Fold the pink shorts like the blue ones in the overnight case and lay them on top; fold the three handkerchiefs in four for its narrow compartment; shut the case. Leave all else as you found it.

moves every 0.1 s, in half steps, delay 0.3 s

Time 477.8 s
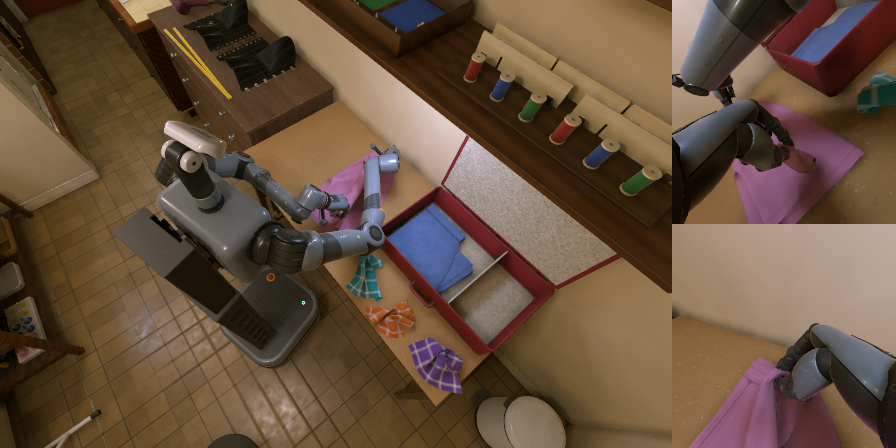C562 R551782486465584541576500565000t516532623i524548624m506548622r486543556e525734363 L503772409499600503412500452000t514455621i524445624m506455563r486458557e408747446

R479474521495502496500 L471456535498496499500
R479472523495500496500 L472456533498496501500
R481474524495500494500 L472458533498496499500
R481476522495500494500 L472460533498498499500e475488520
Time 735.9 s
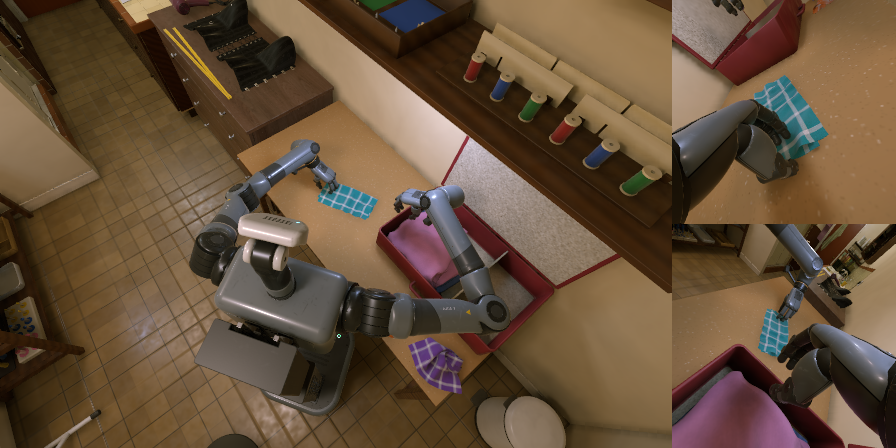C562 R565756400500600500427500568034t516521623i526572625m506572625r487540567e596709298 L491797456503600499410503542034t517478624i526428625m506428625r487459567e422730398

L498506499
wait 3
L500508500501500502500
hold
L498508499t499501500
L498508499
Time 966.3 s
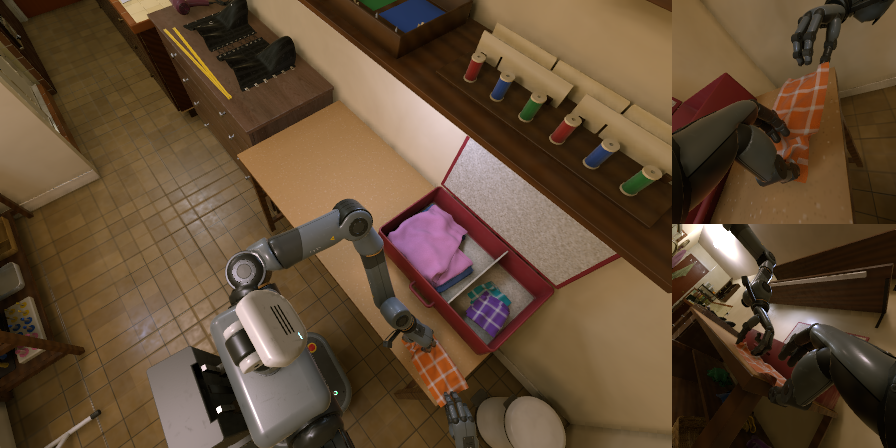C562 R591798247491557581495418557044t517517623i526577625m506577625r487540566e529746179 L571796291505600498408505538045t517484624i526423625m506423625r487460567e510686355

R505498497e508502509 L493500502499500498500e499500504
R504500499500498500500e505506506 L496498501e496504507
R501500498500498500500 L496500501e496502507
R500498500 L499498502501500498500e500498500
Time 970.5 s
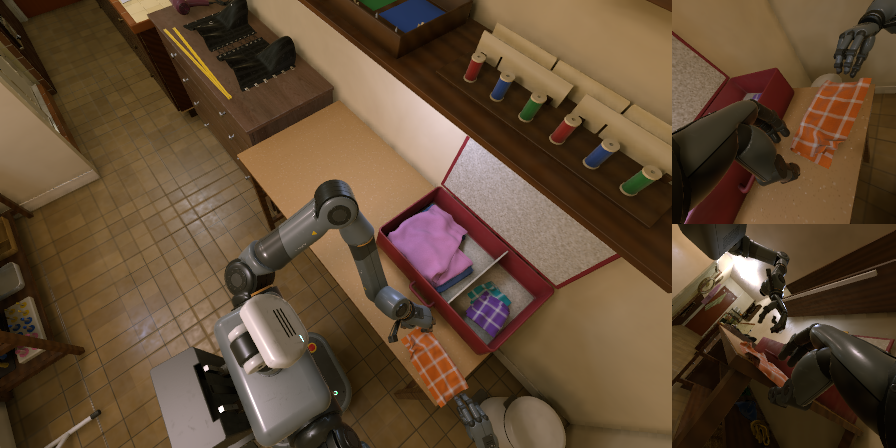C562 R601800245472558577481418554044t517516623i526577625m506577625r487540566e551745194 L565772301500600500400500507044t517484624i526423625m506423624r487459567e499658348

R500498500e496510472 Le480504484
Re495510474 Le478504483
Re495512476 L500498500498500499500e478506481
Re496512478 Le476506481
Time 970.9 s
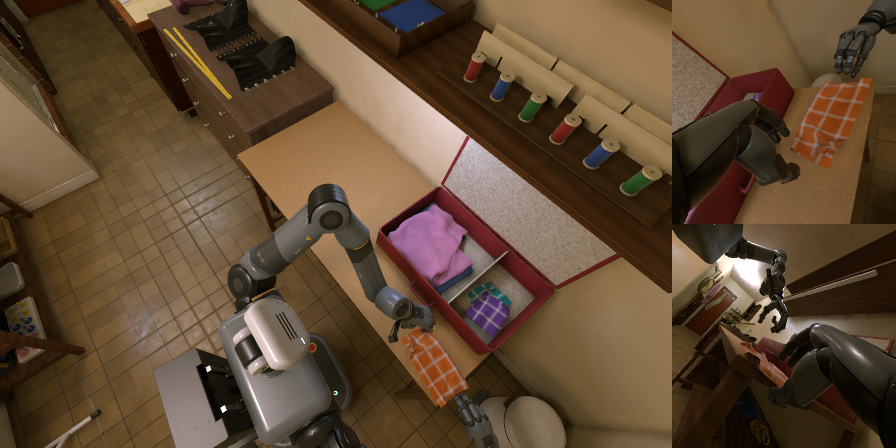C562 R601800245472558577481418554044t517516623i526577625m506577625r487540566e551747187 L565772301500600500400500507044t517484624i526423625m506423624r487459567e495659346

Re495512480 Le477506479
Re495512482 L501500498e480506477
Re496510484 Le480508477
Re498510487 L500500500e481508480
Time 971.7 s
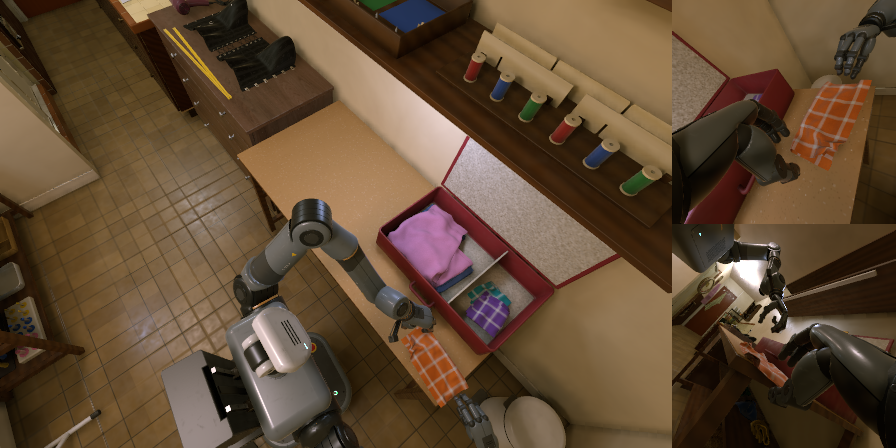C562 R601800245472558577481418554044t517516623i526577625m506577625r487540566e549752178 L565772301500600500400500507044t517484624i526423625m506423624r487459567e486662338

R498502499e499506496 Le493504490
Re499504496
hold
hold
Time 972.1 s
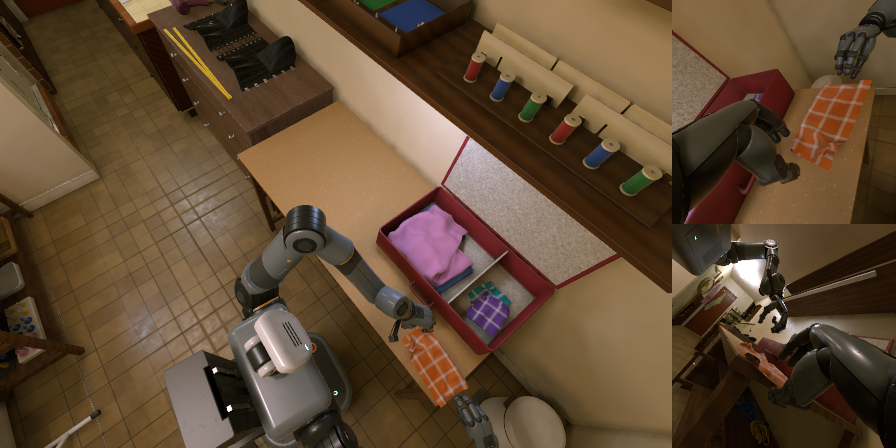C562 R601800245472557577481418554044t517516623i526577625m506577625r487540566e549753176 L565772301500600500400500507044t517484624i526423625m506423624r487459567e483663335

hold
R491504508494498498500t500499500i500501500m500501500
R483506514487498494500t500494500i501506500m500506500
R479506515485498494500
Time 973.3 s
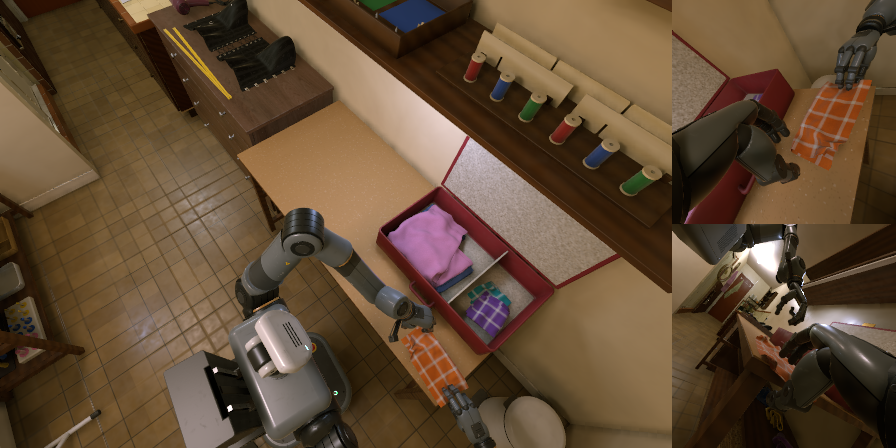C562 R594804250474571566473429565056t517511623i527583625m506583625r487540566e547748172 L565772301500600500400500507044t517484624i526423625m506423624r487459567e482663333

hold
hold
R500502500
hold
R500502500
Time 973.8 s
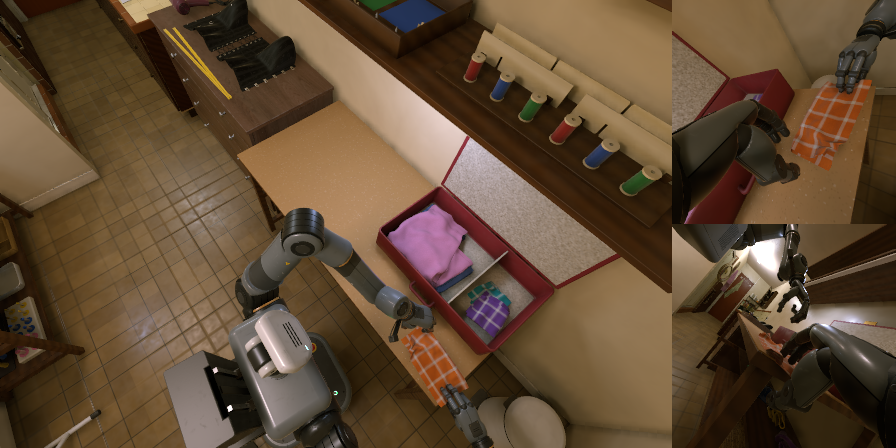C562 R594806250474571566474429566056t517511623i527583625m506583625r487540566e547749173 L565772301500600500400500507044t517484624i526423625m506423624r487459567e482663333

R500502500
hold
hold
R500502500
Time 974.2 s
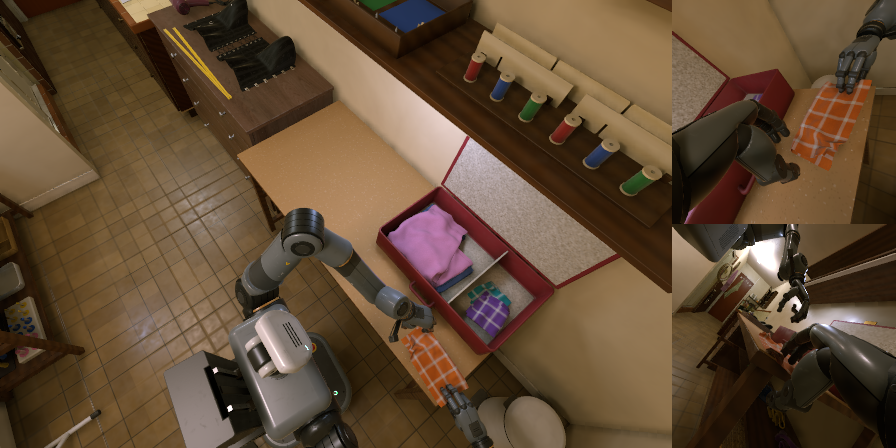C562 R594806250474571566474429566056t517511623i527583625m506583625r487540566e548749173 L565772301500600500400500507044t517484624i526423625m506423624r487459567e482663333

hold
R503502503
R508502507
R512502508
R512502508
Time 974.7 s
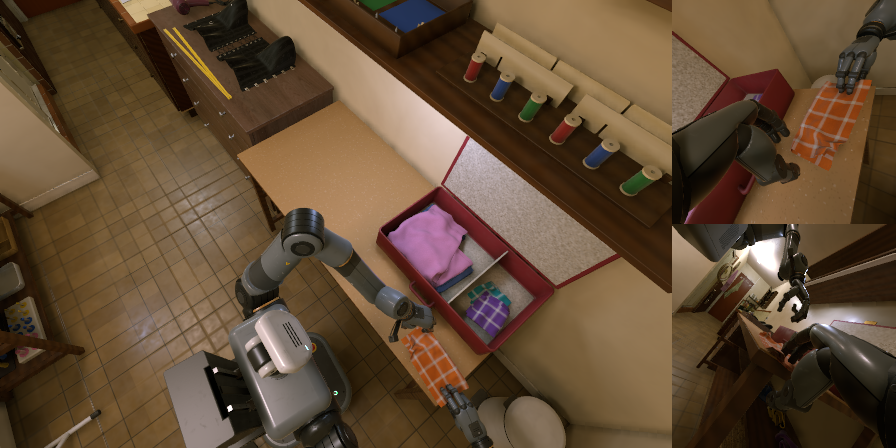C562 R594807250474571566474429566056t517511623i527583625m506583625r487540566e548750173 L565772301500600500400500507044t517484624i526423625m506423624r487459567e482663333

R510500507
R509500505
R507502504i500499500
hold
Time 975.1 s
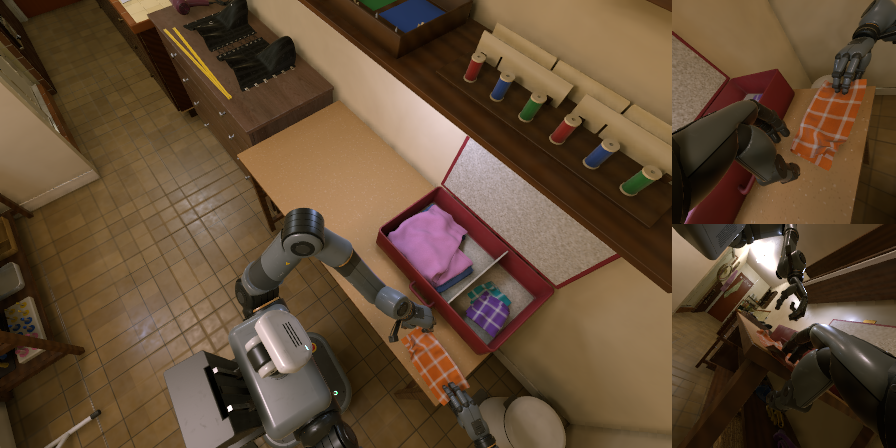C562 R597807252473570566474429565056t517511623i527584625m506583625r487540566e549751175 L565772301500600500400500507044t517484624i526423625m506423624r487459567e482663333

hold
hold
R501496498506498502500t500505500i499494500m500494500
R501492496511496505500i499489500m500490500
R502490499513496506500t500505500i500495500m500495500
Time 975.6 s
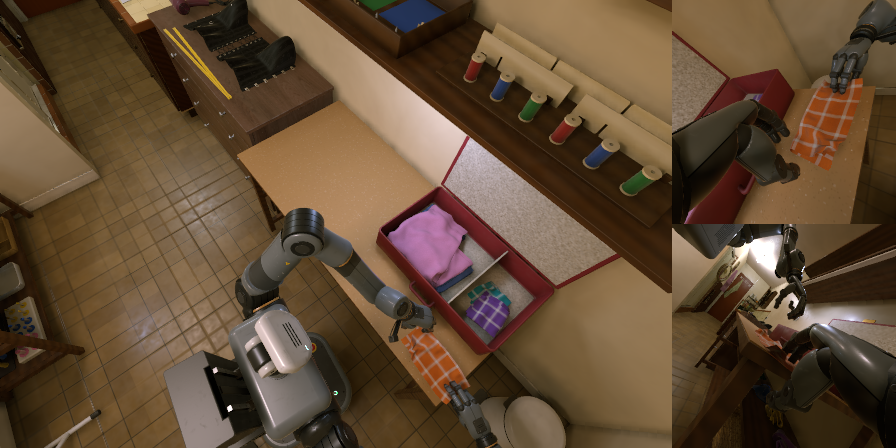C562 R598807252474570566474429565056t517511623i527584625m506583625r487540566e550752176 L565772301500600500400500507044t517484624i526423625m506423624r487459567e482663333

R502490499515496506500t500504500i500495500m500495500
R504496499519494508500t500504500
R508502500522494511500
R511506499524494511500i500498500m500498500
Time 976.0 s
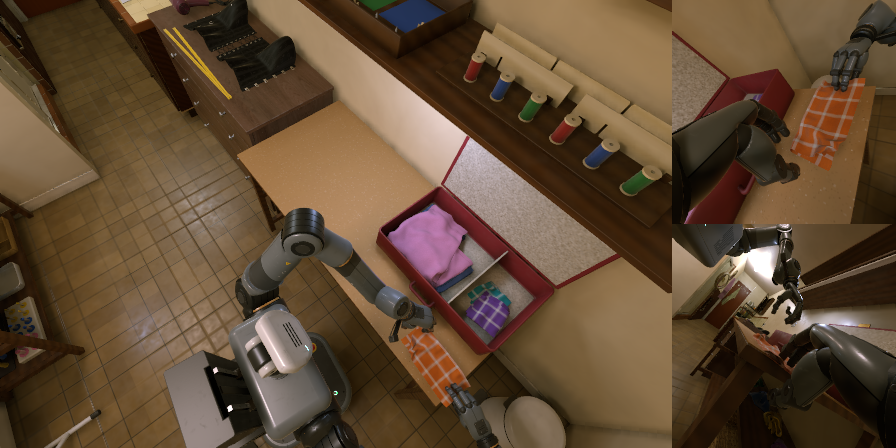C562 R598805252470565570474424560044t517515623i526575625m506576625r487540566e550754178 L566772301500600500400500507044t517484624i526423625m506423624r487459567e482663333

R511508499526494512500t501508499i500495499m500495499r500501499
R511508499525494514500t500501500i500499500m500499500r500500501
R508506500522494511500t500500501i500502500m500501500r500500501
R500500506513496506500m500503500
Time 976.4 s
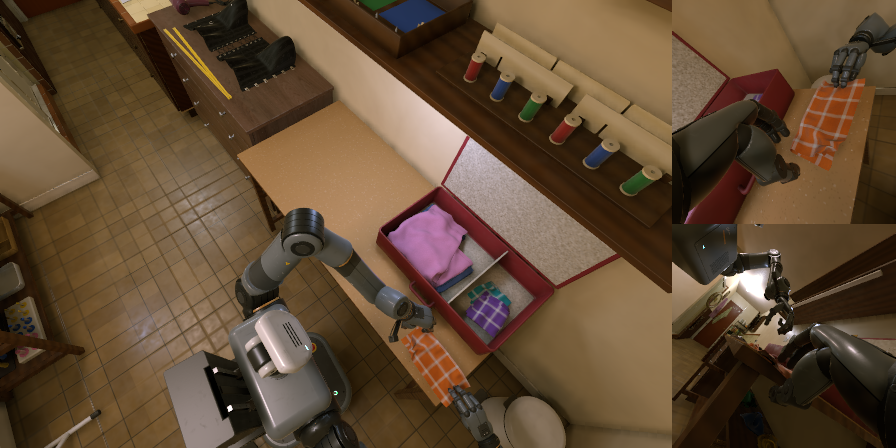C562 R599805252463551578478414546038t517519623i526573625m506573625r487540566e552763185 L565772301500600500400500507044t517484624i526423625m506423624r487459567e482663333

R495492511
R490490512
R491490510t500500499
R494486505
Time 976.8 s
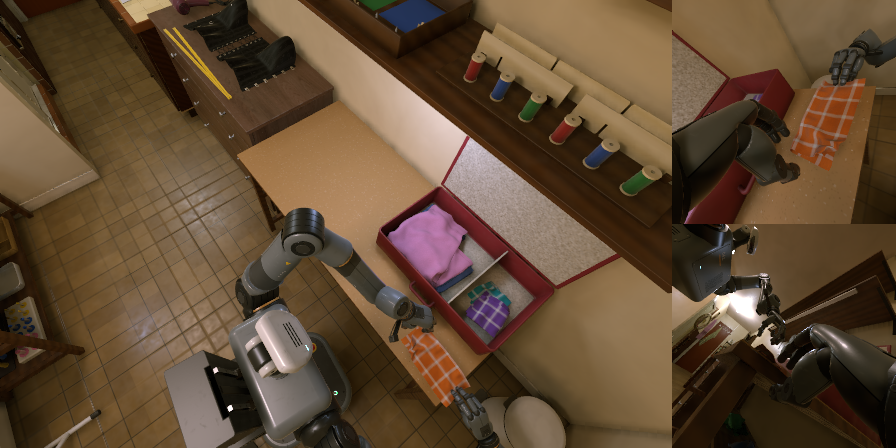C562 R601805252457535583484406531036t517520624i526573625m506572624r487540567e554770196 L566772301500600500400500507044t517484624i526423625m506423624r487459567e482663333

R499480502 L500500500
R500478500
R500478500
hold
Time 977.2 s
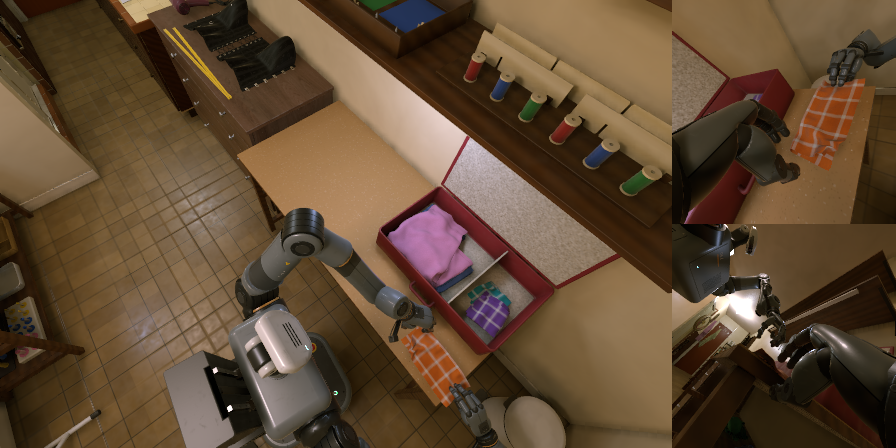C562 R599803254456535583484406531036t517520623i526573625m506573624r487540567e554769192 L565772301500600500400500507044t517484624i526423625m506423624r487459567e482663333

R500496500
hold
hold
R500496500t500504500i500495500m500495500
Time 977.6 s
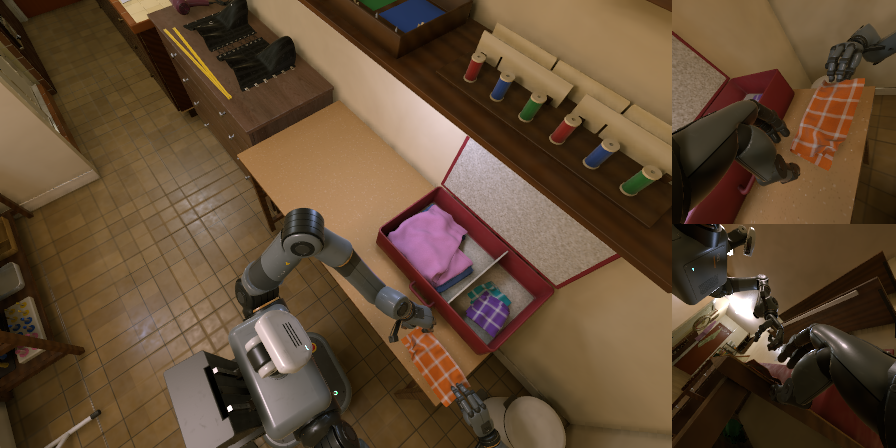C562 R599799254456535583483406531037t517520623i526573625m506573624r487540567e553766190 L565772301500600500400500507044t517484624i526423625m506423624r487459567e482663333

R500492500
R498492499i500495500
Rt500503500i500495500m500495500
R497498503t500503500i500495500
R499500504t500503500i500495500m500495500
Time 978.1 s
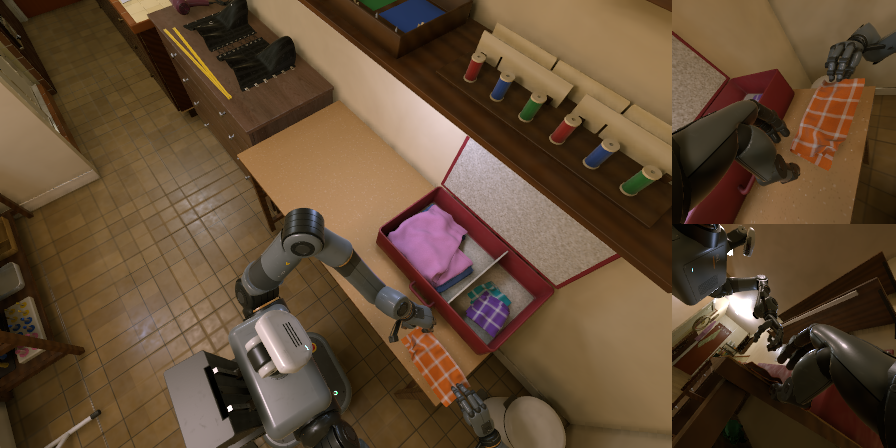C562 R599798254456535583484406531030t517523623i526570625m506570624r487540567e553766189 L565772301500600500400500507044t517484624i526423625m506423624r487459567e482663333

R499502504t500504500i500495500m500495500
R496504505t500504500i500495500m500495500
R496504505t500504500i500495500m500495500
Rt500505500i500495500m500495500
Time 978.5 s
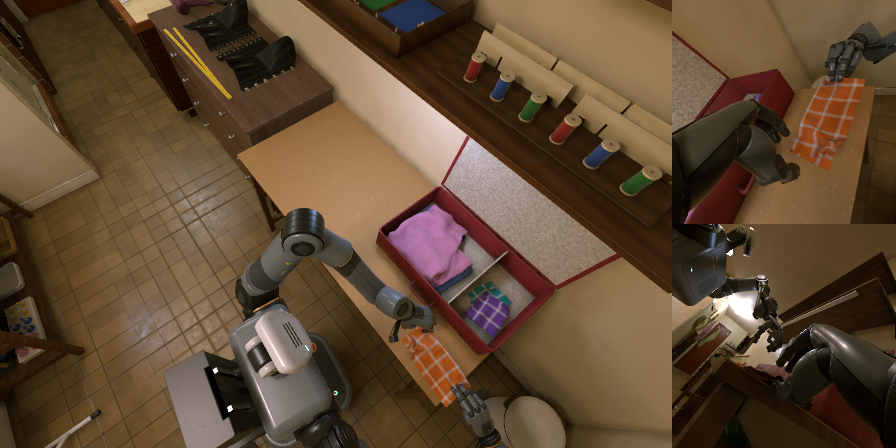C562 R599797254456535583484406531023t517525623i525564625m506565624r487540567e553766188 L566772301500600500400500507044t517484624i526423625m506423624r487459567e482663333

Rt500505500i499495500m500495500
Rt500505500i499494500m500495500
Rt500506500i499494500m500495500
Rt500507499i499494499m500495500
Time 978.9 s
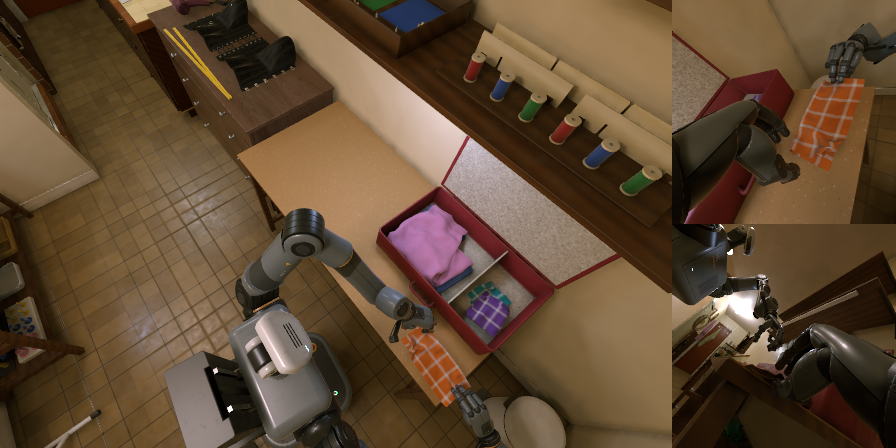C562 R599798254457535583484406531014t517528624i524558625m506558625r487540567e553766188 L566772301500600500400500507044t517484624i526423625m506423624r487459567e482663333

Rt500508499i500494499m500495500
Rt500509499m500495500
Rt500509499
Rt500510499
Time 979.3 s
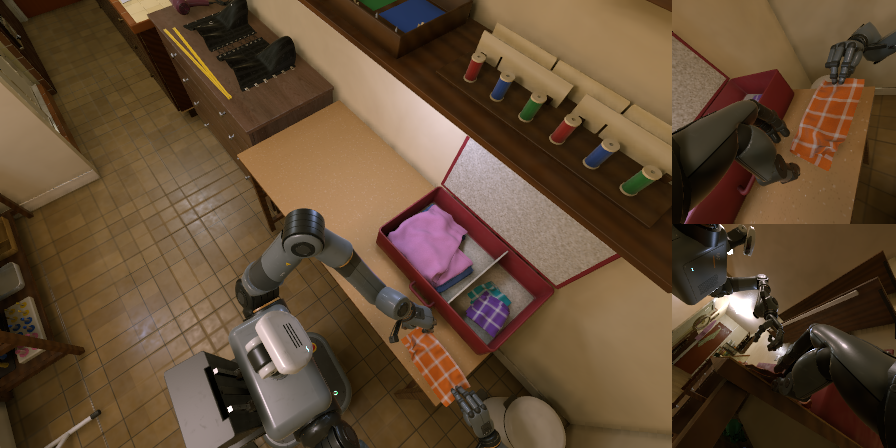C562 R599798254457536583484407532006t517529624i524551625m506552625r487540567e553766188 L566772301500600500400500507044t517484624i526423625m506423624r487459567e482663333

Rt500511499
Rt500512499
Rt500514498
R497496510504498501500
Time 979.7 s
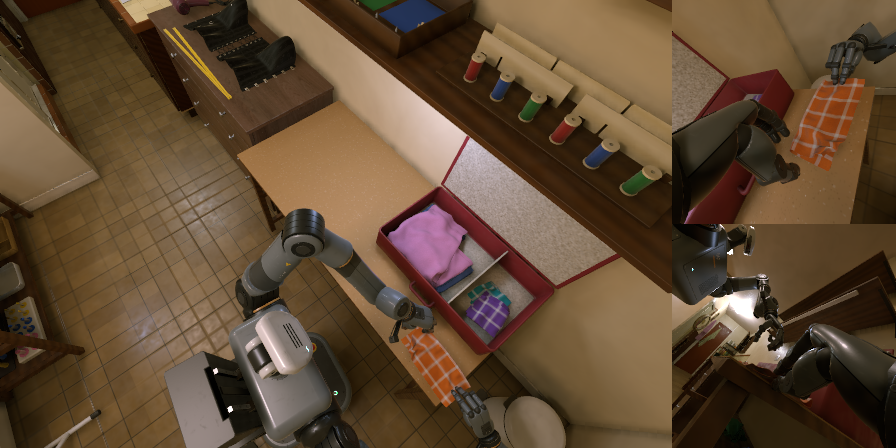C562 R599798254457536583484407532000t516531625i523546623m506547625r487540567e553766188 L566772301500600500400500507044t517484624i526423625m506423624r487459567e482663333

R498492508506498502500t502525492i500494497m500493496r500500498
R498488508t505537485i499487494m500487492r500500497
R495486509502500501500t507545478i499484491m500484489r500500497
R496486505498500499500i499484492r500500497
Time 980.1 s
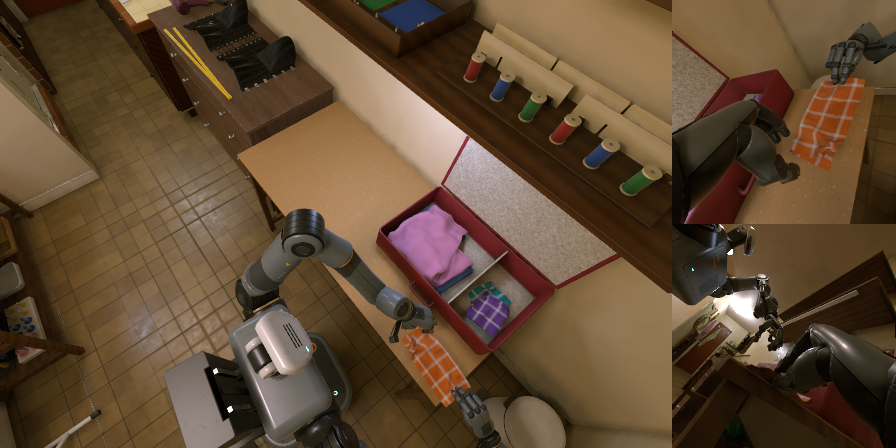C562 R599798254456535583484406531000t516532626i523547624m506548625r487540567e553766189 L566772301500600500400500507044t517484624i526423625m506423624r487459567e482663333

R501490498t507540482i499485493m500485491r500500497
R501496498t506536484i499486493m500487492r500500497 L501500498
R501498498t507537483i499486493m500486491r500500497 L501500498
Rt505531488i499490495m500489494r500500497
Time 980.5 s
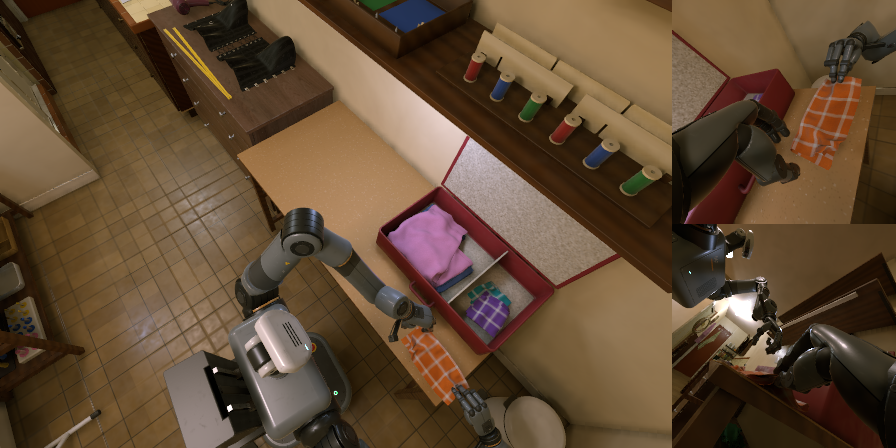C562 R599795255455535582483406531000t515536625i523547624m506547624r487540563e553765188 L565772301500600500400500507044t517484624i526423625m506423624r487459567e482663333

Rt504524492i499493497m500492496
Rr500501498
hold
R499500502r500501499 L499500502
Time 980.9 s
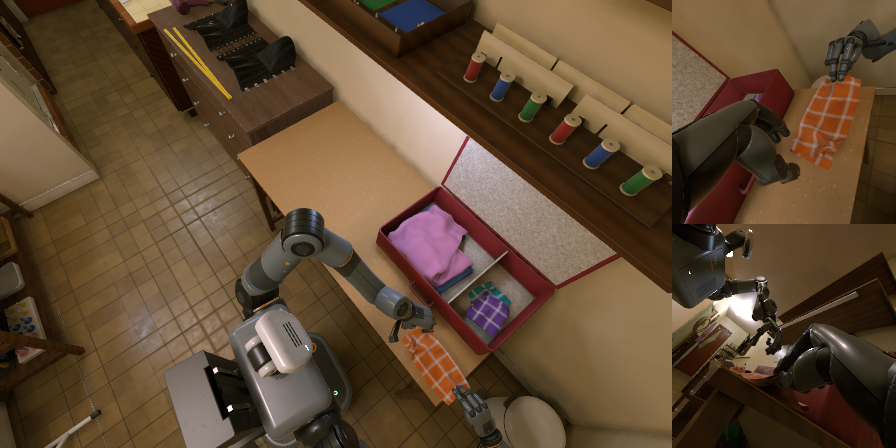C562 R599795254456535583484406531000t514536625i523547624m506548624r487540559e553764187 L565772301500600500400500507044t517484624i526423625m506423624r487459567e482663333

Rr500501499
Rr500501499
Rr500501499
R500492500
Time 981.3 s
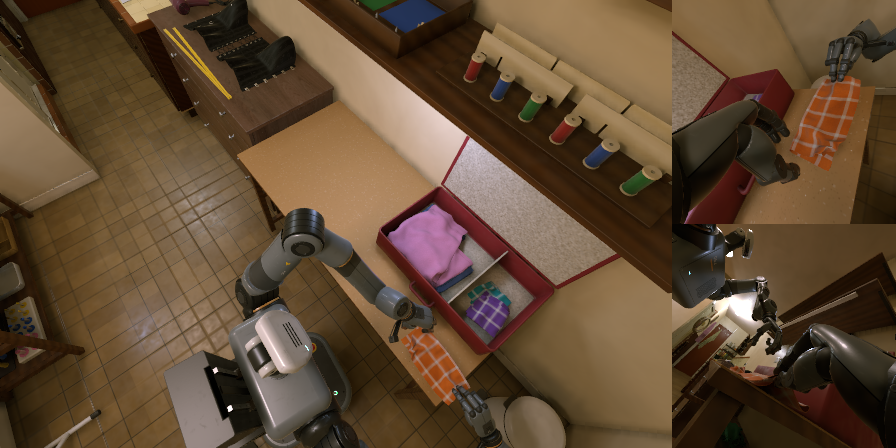C562 R599795254456535583484406531000t514536625i523547624m506548625r487541557e553764187 L565772301500600500400500507044t517484624i526423625m506423624r487459567e482663333

R501478498498500499500r500501500
R501470496497500497500
R499466496497500497500
R498466499496504499500
R496462501496508499500
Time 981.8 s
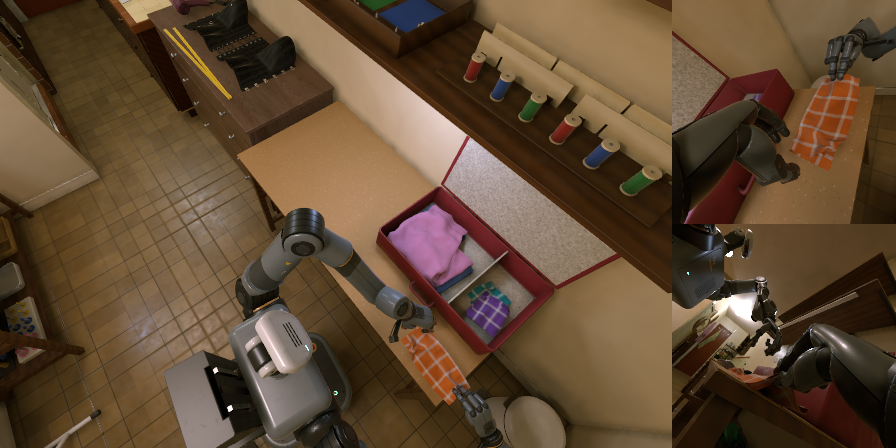C562 R599793254456535582483406531000t514536625i523547624m506548625r486543556e553763186 L566772301500600500400500507044t517484624i526423625m506423624r487459567e482663333

R494458505496512499500
R492458506496514499500
R492458506496514499500
R494458507496512499500
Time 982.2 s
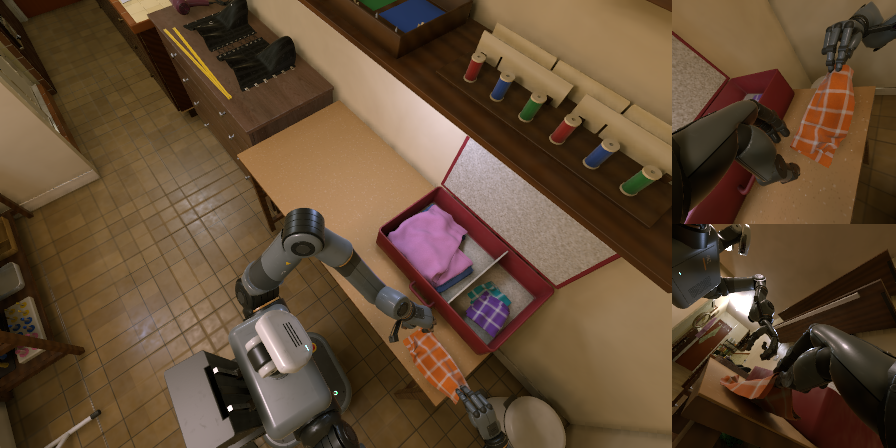C562 R599785254459539583483408535000t514536625i523547624m506548625r486543557e551757180 L566772301500600500400500507044t517484624i526423625m506423624r487459567e482663333

R494458507496512499500
R492458506496512499500e484448475
R492458506496514499500
R494458507497514497500
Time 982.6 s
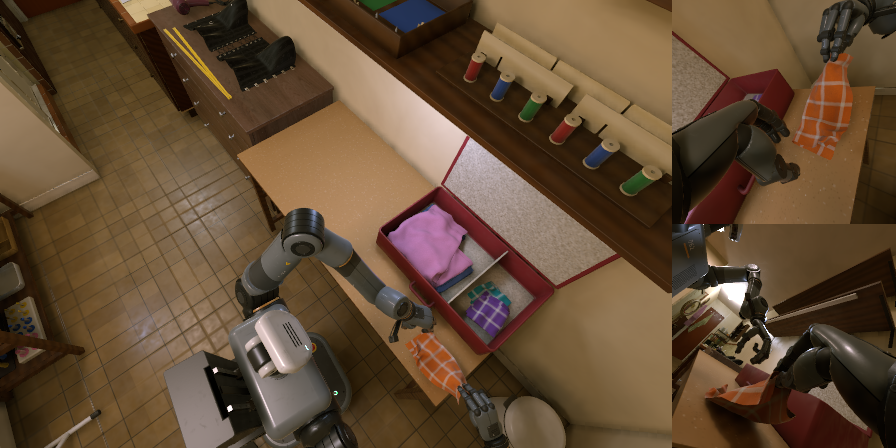C562 R598776256468542585485409540000t514536625i524547624m506548625r486543557e547748172 L565772301500600500400500507044t517484624i526423625m506423624r487459567e482663333

R493458508498514499500
R492458512498516499500
R492456514496520499500
R491456516496520501500
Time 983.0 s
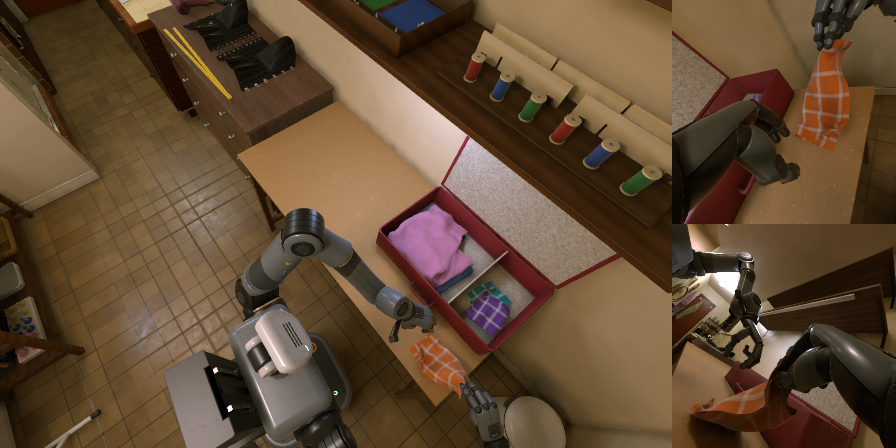C562 R596767257477545586488411544000t514536625i524548624m506548625r486543557e543736167 L565772301500600500400500507044t517484624i526423625m506423624r487459567e482663333

R489456518496518501500
R490456520498518499500
R492458521496520499500t504525491i499491496m500491495
R492458519496520501500t504524492
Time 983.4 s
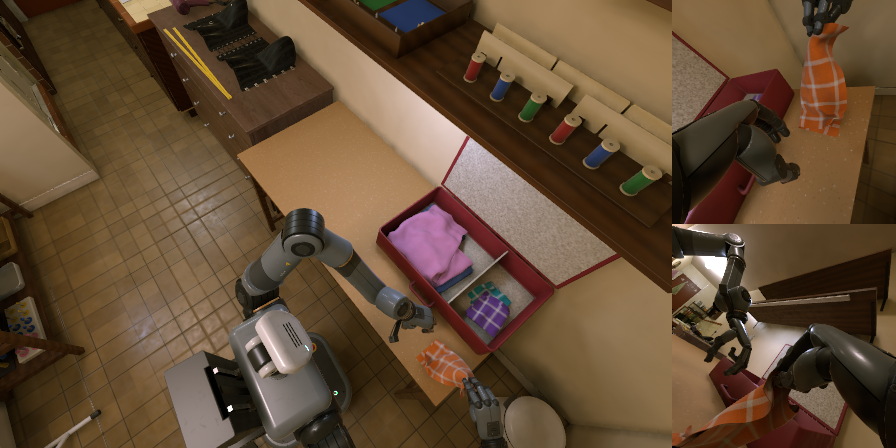C562 R595757260489548587495412547000t514536625i524548624m506548625r486543557e539719166 L565772301500600500400500507044t517484624i526423625m506423624r487459567e482663333

R491456516496520501500t504525491
R491456516496520499500t504524492
R491456516496520499500t504525491
R492456519498520501500t504524491e452462507
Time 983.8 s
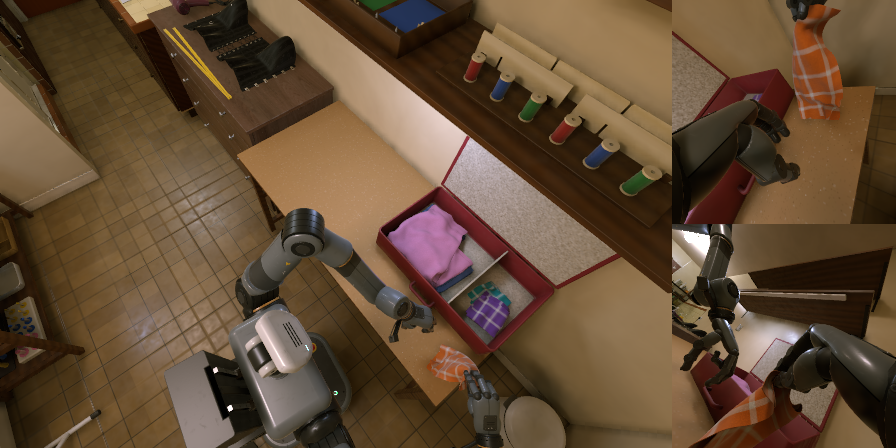C562 R594748265502550586502414550000t515536625i524548624m506548625r486543557e535694175 L565772301500600500400500507044t517484624i526423625m506423624r487459567e482663333

R494466515498516501500t504523492e462482495
Rt504525491
Rt504524492
hold
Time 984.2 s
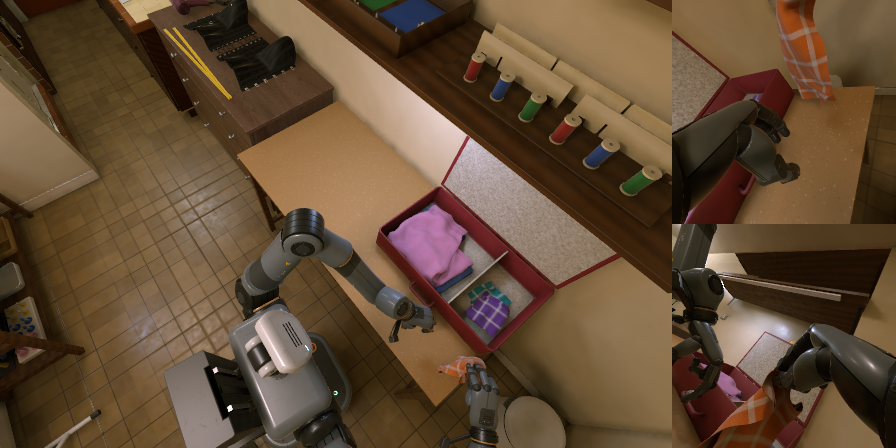C562 R593738268515553584510415552000t515536625i524548624m506548625r486543557e525682180 L565772301500600500400500507044t517484624i526423625m506423624r487459567e482663333

hold
hold
R498498499
hold
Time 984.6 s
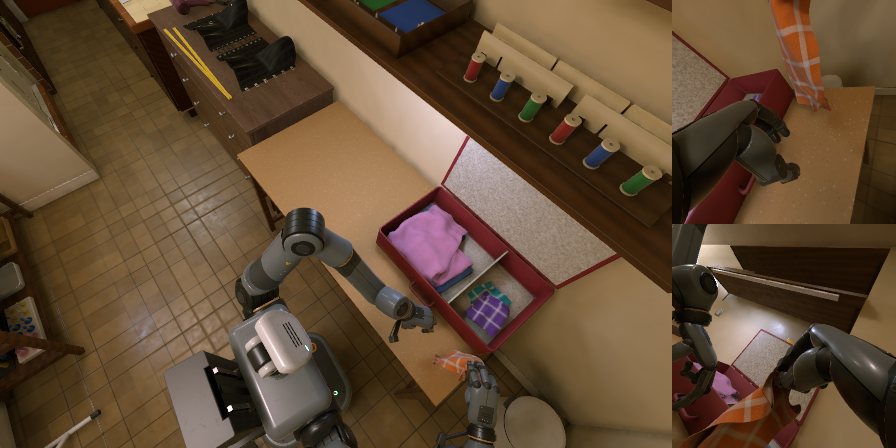C562 R592737269518553583512415552000t515536625i524548624m506548625r486543557e523681179 L566772301500600500400500507044t517484624i526423625m506423624r487459567e482663333

hold
hold
hold
hold
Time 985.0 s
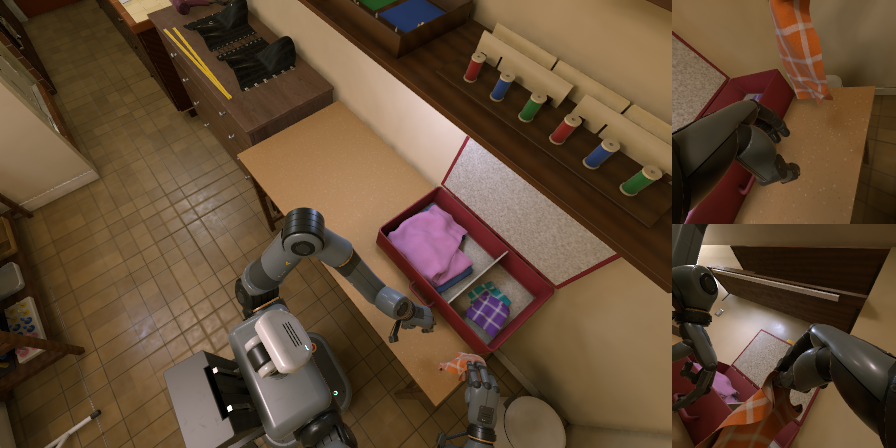C562 R592736269518553583511415552000t515536625i524548624m506548625r486543557e523681179 L565772301500600500400500507044t517484624i526423625m506423624r487459567e482663333

hold
hold
hold
hold
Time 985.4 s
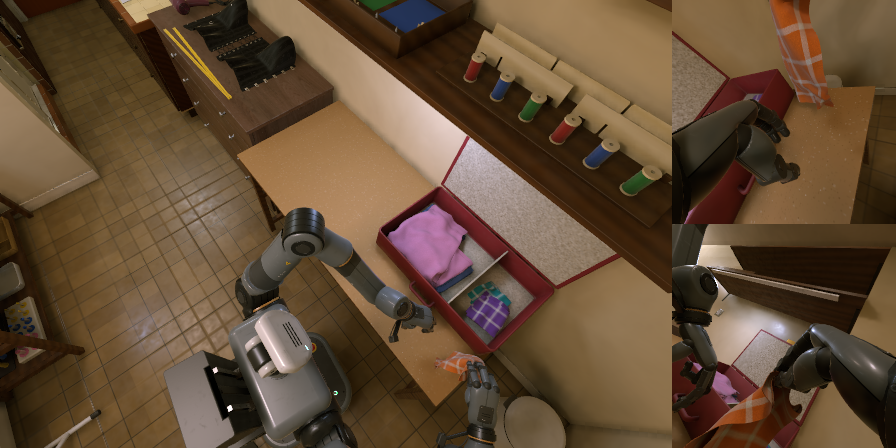C562 R592736269517553583511415552000t515536625i524548624m506548625r486543557e523681179 L565772301500600500400500507044t517484624i526423625m506423624r487459567e482663333

hold
hold
hold
hold
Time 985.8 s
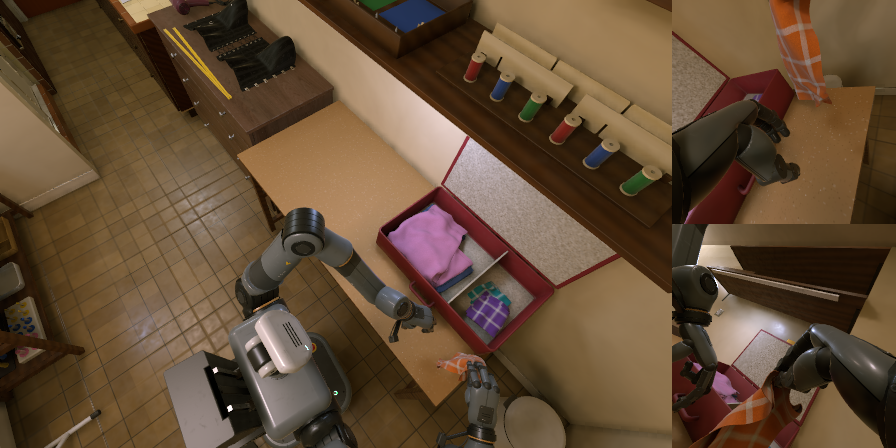C562 R592736269517553583511415552000t515536625i524548624m506548625r486543557e523681179 L565772301500600500400500507044t517484624i526423625m506423624r487459567e482663333

hold
hold
hold
hold
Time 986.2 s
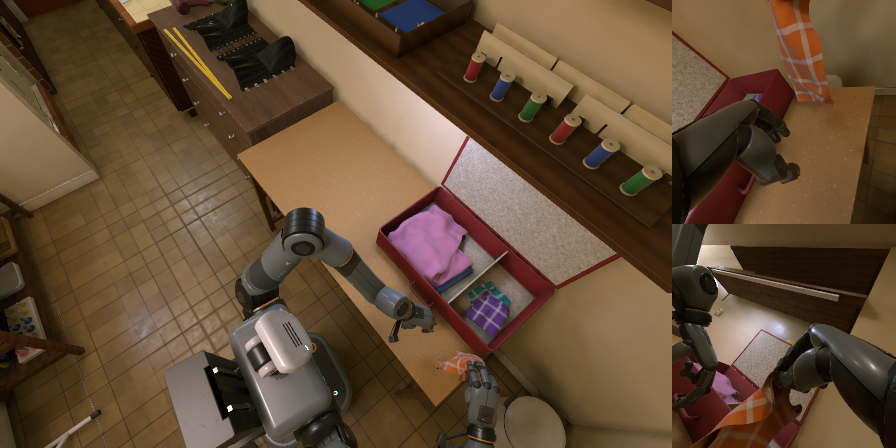C562 R592736269517553583511415552000t515536625i524548624m506548625r486543557e523681179 L565772301500600500400500507044t517484624i526423625m506423624r487459567e482663333

hold
hold
hold
hold
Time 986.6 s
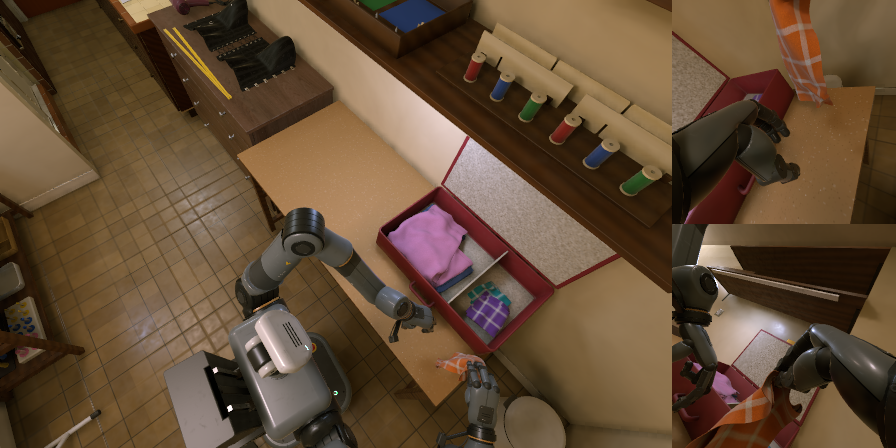C562 R592736269517553583511415552000t515536625i524548624m506548625r486543557e523681179 L565772301500600500400500507044t517484624i526423625m506423624r487459567e482663333

hold
hold
hold
hold
